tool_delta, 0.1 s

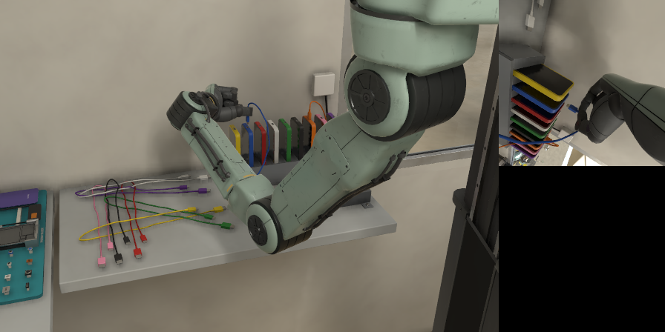R -6 557 1352, 85 23 47, -50 9 86, 0, tips 23 50 130, 26 63 132, 8 54 75, -14 52 67. Camera 1612, 0 47 88, 100 1 0

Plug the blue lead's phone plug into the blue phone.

R500500500500499500500t502515490i502484489m500500500r500500500
